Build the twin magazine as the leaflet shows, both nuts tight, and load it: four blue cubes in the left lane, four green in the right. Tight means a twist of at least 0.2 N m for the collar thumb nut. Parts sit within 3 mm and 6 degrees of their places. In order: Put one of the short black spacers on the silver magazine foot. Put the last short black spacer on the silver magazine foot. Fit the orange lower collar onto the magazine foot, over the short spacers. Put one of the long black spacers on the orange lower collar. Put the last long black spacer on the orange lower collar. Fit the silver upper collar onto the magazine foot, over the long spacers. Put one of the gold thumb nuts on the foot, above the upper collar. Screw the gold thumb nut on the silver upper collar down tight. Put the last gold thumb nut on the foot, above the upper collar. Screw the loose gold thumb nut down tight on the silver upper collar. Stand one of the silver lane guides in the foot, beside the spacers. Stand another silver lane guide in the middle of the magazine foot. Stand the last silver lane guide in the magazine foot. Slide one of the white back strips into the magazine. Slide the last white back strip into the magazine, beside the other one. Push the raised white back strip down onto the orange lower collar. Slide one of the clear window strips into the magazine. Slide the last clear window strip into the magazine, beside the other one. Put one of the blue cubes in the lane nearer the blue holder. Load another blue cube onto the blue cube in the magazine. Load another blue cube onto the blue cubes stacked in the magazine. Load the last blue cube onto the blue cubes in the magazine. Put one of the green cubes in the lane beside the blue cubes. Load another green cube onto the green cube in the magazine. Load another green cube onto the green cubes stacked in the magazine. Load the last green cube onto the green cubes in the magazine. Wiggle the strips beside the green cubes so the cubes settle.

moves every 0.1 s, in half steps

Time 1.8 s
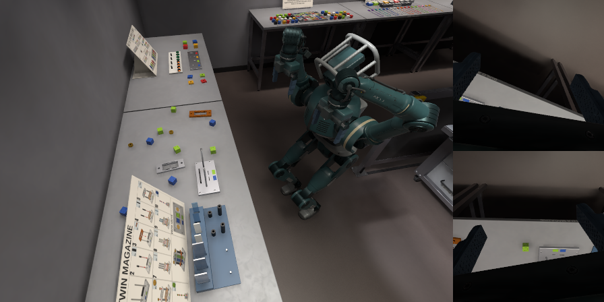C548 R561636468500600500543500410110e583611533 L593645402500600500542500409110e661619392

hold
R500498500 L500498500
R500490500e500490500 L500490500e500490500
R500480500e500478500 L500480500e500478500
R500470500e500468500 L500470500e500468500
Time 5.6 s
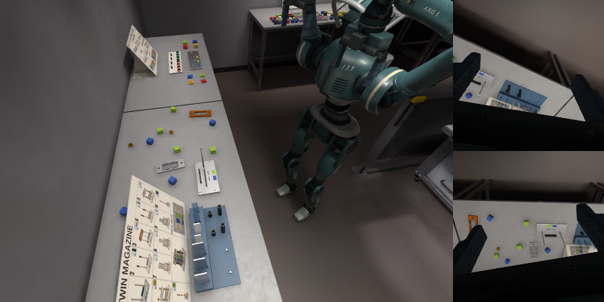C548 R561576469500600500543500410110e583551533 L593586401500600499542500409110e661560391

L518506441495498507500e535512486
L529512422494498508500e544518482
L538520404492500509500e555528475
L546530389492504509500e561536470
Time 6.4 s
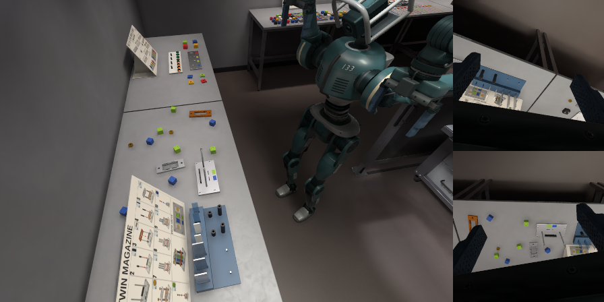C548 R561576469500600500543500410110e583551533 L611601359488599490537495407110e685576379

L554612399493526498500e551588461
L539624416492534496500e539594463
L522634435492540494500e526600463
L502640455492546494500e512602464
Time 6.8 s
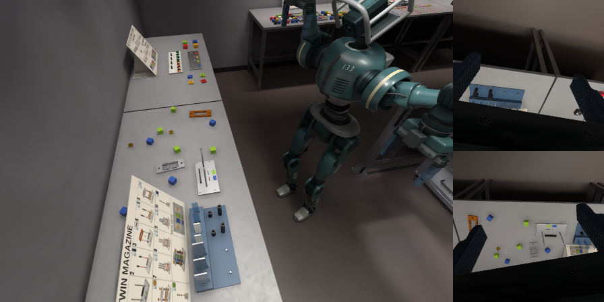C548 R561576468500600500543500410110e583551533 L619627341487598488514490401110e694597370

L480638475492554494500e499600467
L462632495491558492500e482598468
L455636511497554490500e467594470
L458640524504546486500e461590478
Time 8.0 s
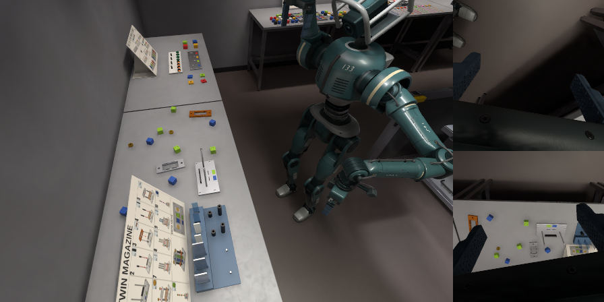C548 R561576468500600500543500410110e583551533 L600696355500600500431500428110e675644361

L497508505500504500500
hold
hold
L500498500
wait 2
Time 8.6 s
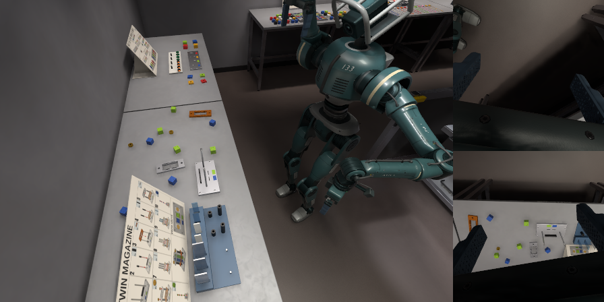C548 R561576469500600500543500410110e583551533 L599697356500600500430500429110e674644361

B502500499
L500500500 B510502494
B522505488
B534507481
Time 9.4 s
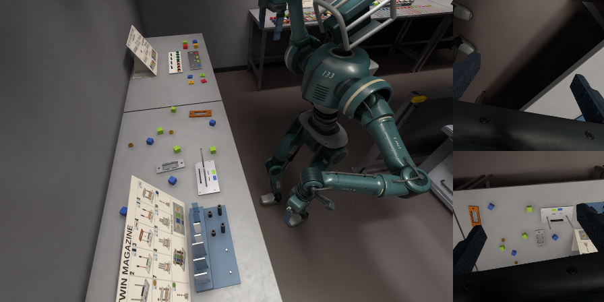C548 R534576461500600500532500405110e566551524 L559697345500600500422500438110e639644343

B563512465
B562512465
B558511467
B552509470
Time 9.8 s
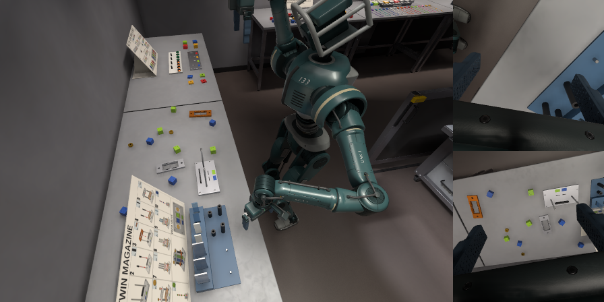C548 R510576457500600500522500402110e548551516 L523697339500600500416500446110e601644329

B543508475
B532506482
B521504488
B509502495
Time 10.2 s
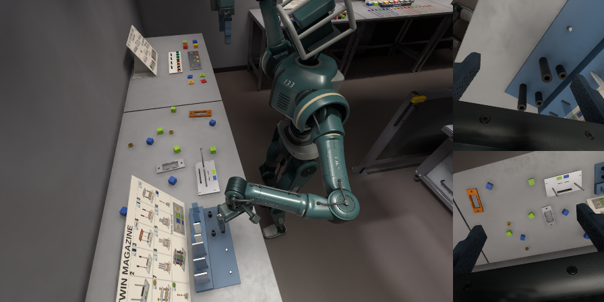C548 R497576457501600500517500401110e537551513 L505697338500600500413500450110e579644323

hold
hold
hold
hold
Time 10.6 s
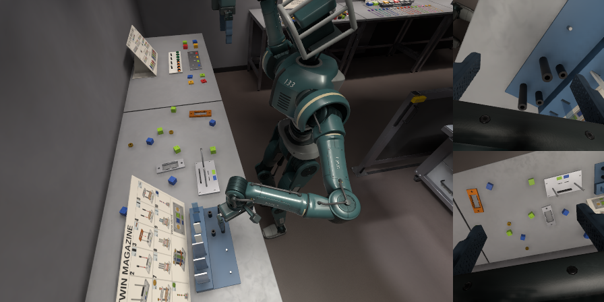C548 R498576457500600500517500402110e537551513 L505697338500600500413500450110e579644323

hold
hold
hold
R503496513e494502515 L494502499500512500460
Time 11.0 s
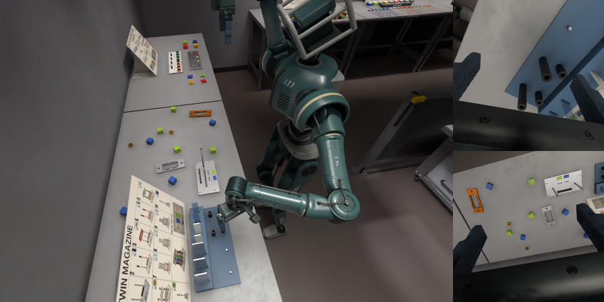C548 R498576457500600500517500402110e537551513 L505697338500600500413500451110e579644323

R505498532e488506539 L489506499500528500460
R509520558e484516575 L480508501500548500460
R512548578e483528605 L474510500500564500460
R514566589e485536616 L470512501500574500460
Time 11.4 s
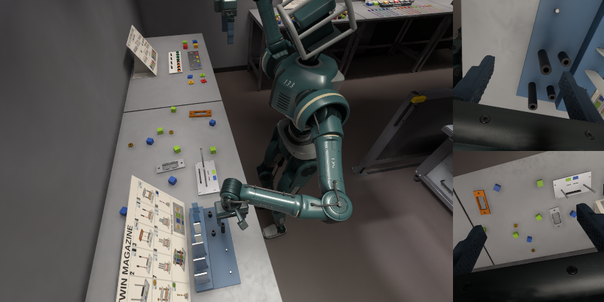C548 R500583470500600500517500402110e533555528 L500699338500600500401500488074e575647324

R511574589e485548614 L469514500500576500461
R503576586e483556602 L470514499500576500500
R492578582e490558589 L470514499500576500500
R480582579e494558578 L470514499498578501500
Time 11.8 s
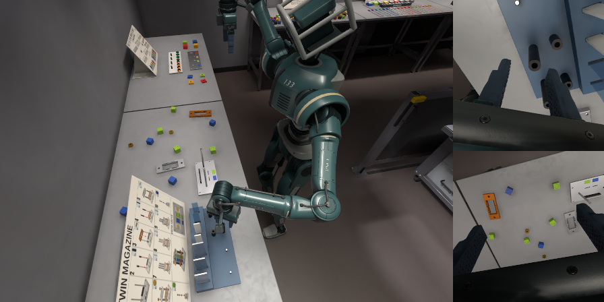C548 R500600489500600499517499402110e531566551 L494702338500600500410500544040e569650326

R467584574e492558566 L469512500498578501500
R453582565e489556553 L469512500500578500500
R441582557e486552540 L470514499500576500500
R431578549e480546527 L470514499500574500500
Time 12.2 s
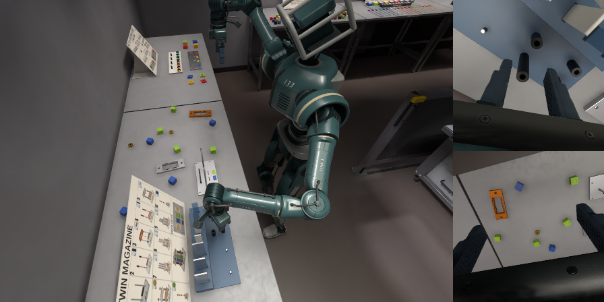C548 R489618502500600499517499402110e529578563 L487704338500600500449500586040e563652328

R426576543e477538516 L472514497500570500500
R424578537 L480520498500552500500
R427580534 L487524500500534500500
R441584526e471546509 L494518499500516500500
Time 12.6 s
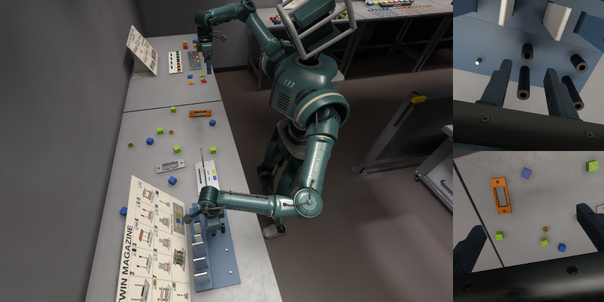C548 R474635510501600500517499401110e523587566 L483709338500600500481500598040e558653331

R458586519
R476572509 L500500500
R490550503
R497524500e494516505
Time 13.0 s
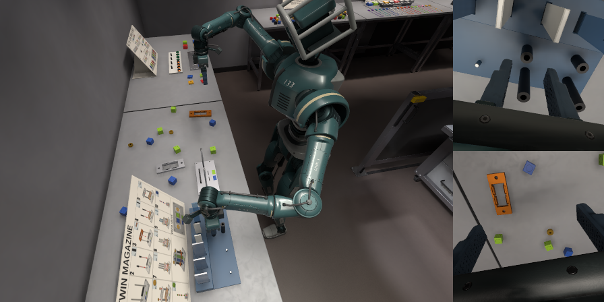C548 R469649512500600500517500401110e519594567 L483709338500600500481500598040e558653331

R500508500
hold
hold
L500516497
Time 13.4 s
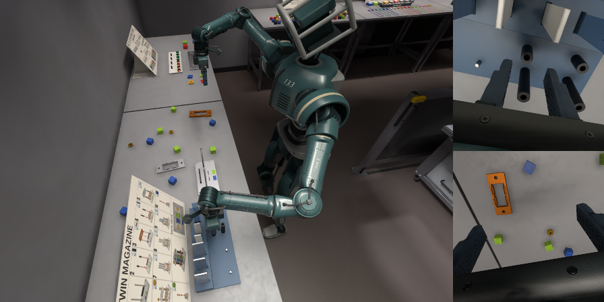C548 R469649512500600500517500401110e519595568 L483709338500600500481500598040e558653331

L500534497
L499548498
L499550498
L502544499
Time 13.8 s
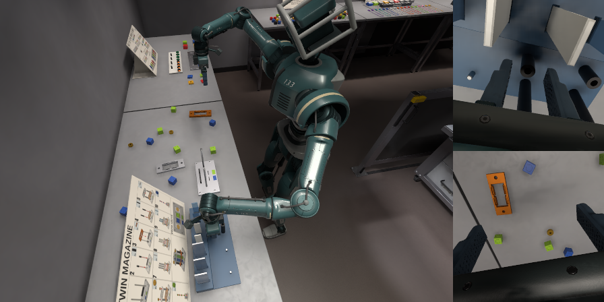C548 R469649512500600500517500401110e519595568 L483719337500600500481500598040e558656332

L500536500
L500520500
L500508500
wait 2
L500500500500502500474
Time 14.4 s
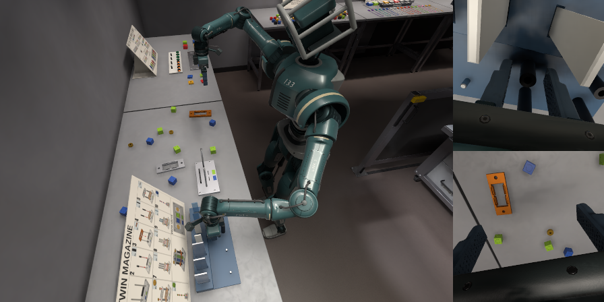C548 R469649512500600500517500401110e519595568 L483723337500600500481500598040e557658333

hold
hold
hold
hold
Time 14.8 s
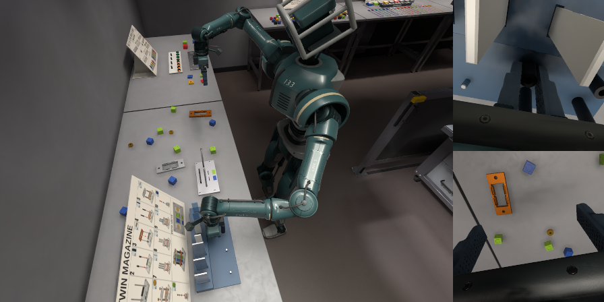C548 R469649512500600500517500401110e519595568 L483723337500600500482500598017e557658333

hold
hold
L500500500500500500495
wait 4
L500478500
L501454502
L503430510
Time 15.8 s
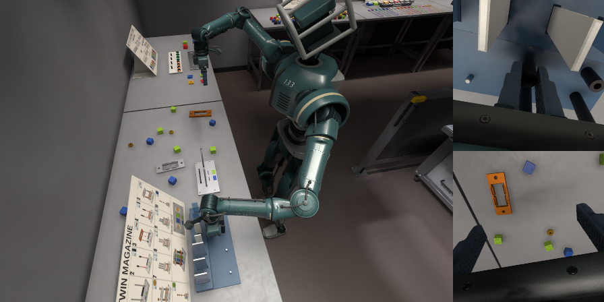C548 R469649512500600500517500401110e519595568 L483718337500600500482500598017e558656332

L509418526
L519422554
L529438582502498499500
L533456603
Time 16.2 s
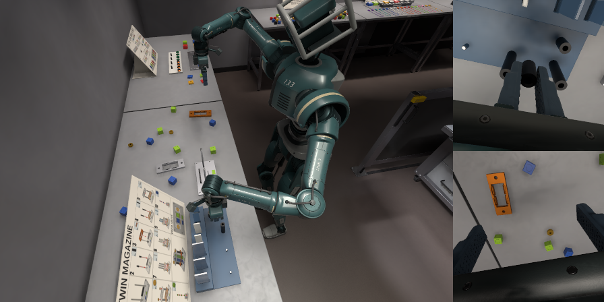C548 R469649512500600500517500401110e519595568 L487702348500600500482500598017e560652330

L529466614
L521468620
L512466622
L501468624e435502531
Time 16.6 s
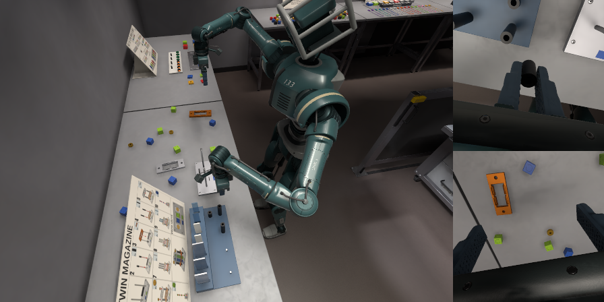C548 R469649512500600500517500401110e519595568 L492695373500600500481500598017e554655333

L487468620e419474531
L473466618e408464539
L462466614e406460552
L451468610501500502500e406452562
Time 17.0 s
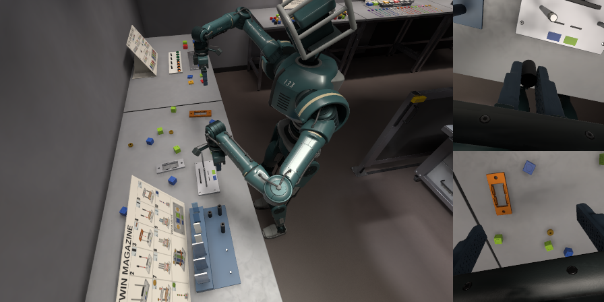C548 R469649512500600500517500401110e519596568 L487688398501600500481500598017e535649342

L443468604e413460574
L437470596e424474584
L435476588e435482588
R500500500 L448492566e457490567
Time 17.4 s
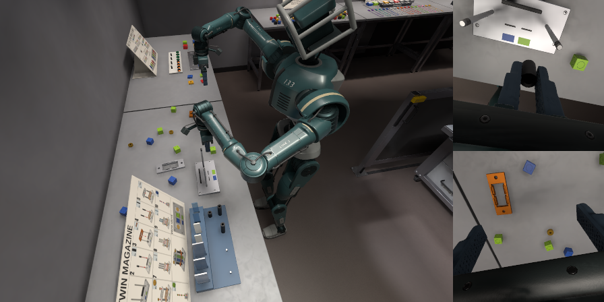C548 R469649512500600500517500401110e519596568 L474681419500600500481500598017e518642360

L466504544
L484506518
hold
L500502500
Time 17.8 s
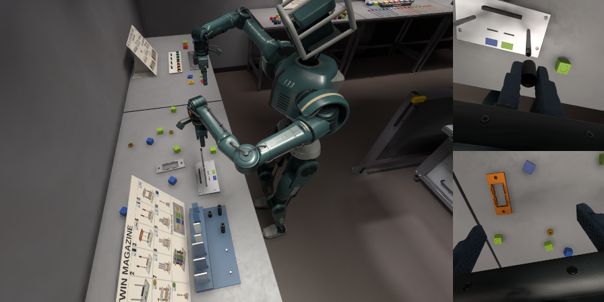C548 R469649512500600500517500401110e519596568 L470682425500600500481500598017e515641366

hold
L497502500
L491506495
L484512493500500497500
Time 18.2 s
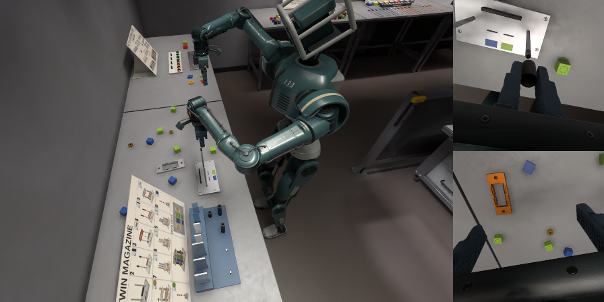C548 R469649512500600500517500401110e519596568 L469683425500600500481500598017e515641366

L488510495
hold
hold
hold
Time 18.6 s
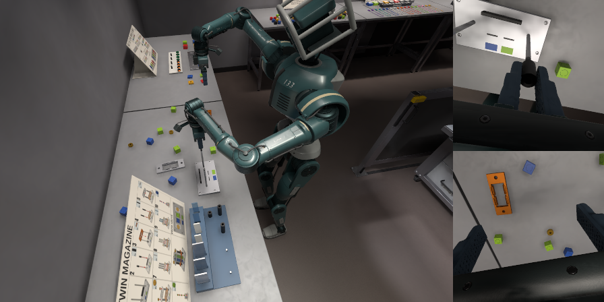C548 R469649512500600500517500401110e519596568 L467684424501600500481500598017e514642367

hold
hold
L499504498
L500508497498500501500
L502510499
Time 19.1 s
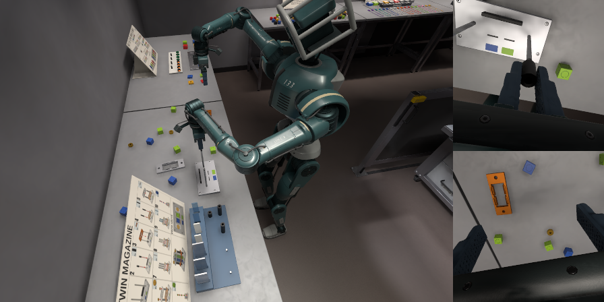C548 R469649512500600500517500401110e519596568 L467685424500600500481500598017e514642367

L501510502
L500510503497500500500
L500512503496500498500
L500510503497500500500
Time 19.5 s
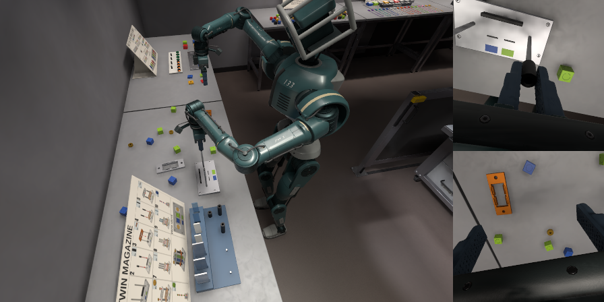C548 R469649512500600500517500401110e519596568 L467687424501600498481502598017e514643368

L500510500
L500510500
L500512500
L500512500
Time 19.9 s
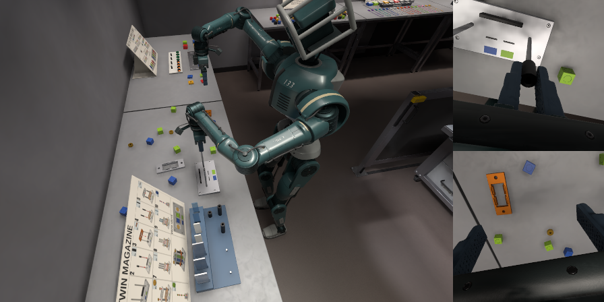C548 R469649512500600500517500401110e519596568 L467690424501600498481502598017e514644368

L500510500
L500506500
hold
hold
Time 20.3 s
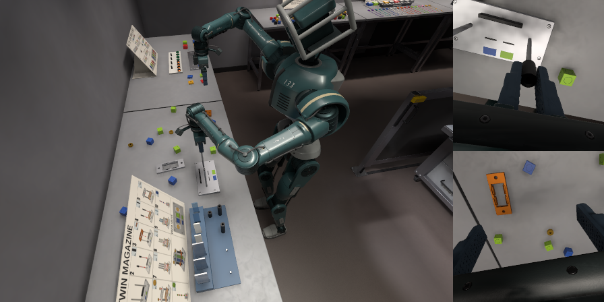C548 R469649512500600500517500401110e519596568 L467691424501600498481502598017e515645368

L499514498501500507500
L499528496501500514500
L499536496499500521500
L497536497496500527500
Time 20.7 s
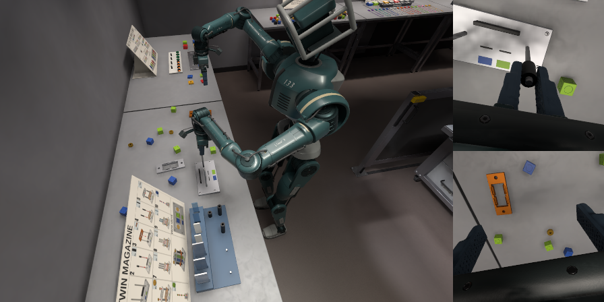C548 R469649512500600499517499401110e519596568 L467696424488599497481500598018e517647365

L497538497494500528500
L496540498494500528500
L496540498496500527500
L496540498496500524500
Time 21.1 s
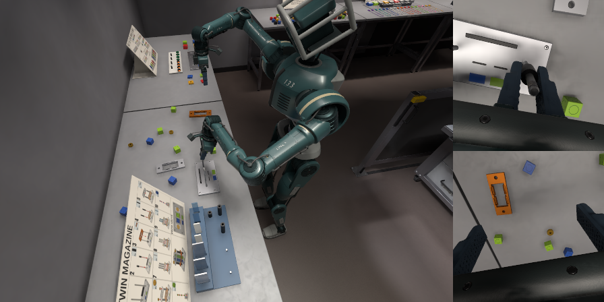C548 R469649512500600499517499401110e519596568 L467705424468595494481500598018e520652362

L497542497497500515500
L499546498
L499546498
L499546498
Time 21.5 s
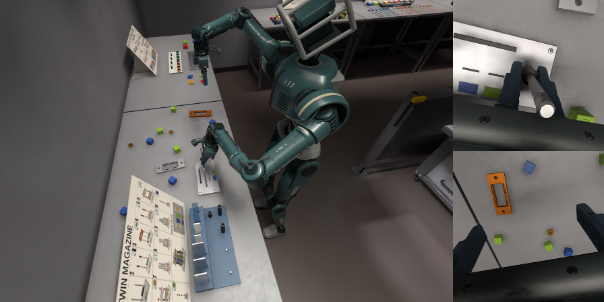C548 R469649512500600500517499401110e519596568 L466714424464593493481500598017e522657362

L499540498
L499536498
L499522498
hold
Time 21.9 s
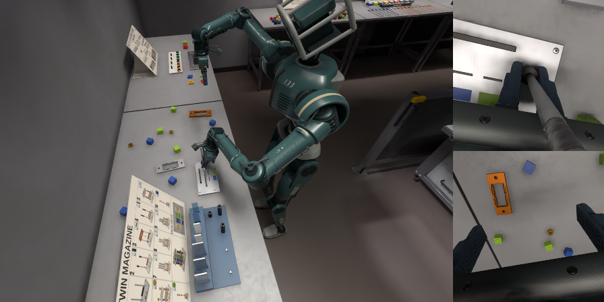C548 R469649512500600500517500401110e519596568 L466720424464593493481500598017e524659363

hold
hold
L500500497500500500523
hold
hold
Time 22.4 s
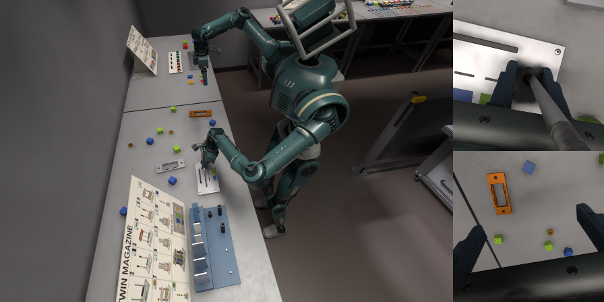C548 R469649512500600500517500401110e519596568 L466720423464593493481500598032e524659363

hold
hold
hold
L500488503
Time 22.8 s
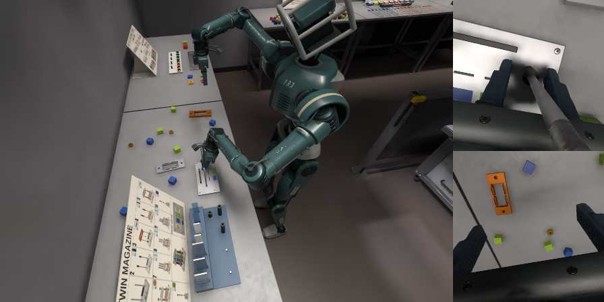C548 R469649512500600500517500401110e519596568 L466720423464593493481500598040e524659363

L500468503
L500446500
L499424498501500494500
L500416500503500479500
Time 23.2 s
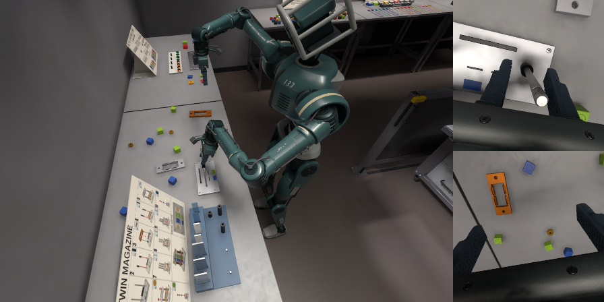C548 R469649512500600500517500401110e519596568 L466707424467594494481500598040e522655361

L503420500507498461500
L503422500510498453500
L504418502508500457500
L518428488507500471500
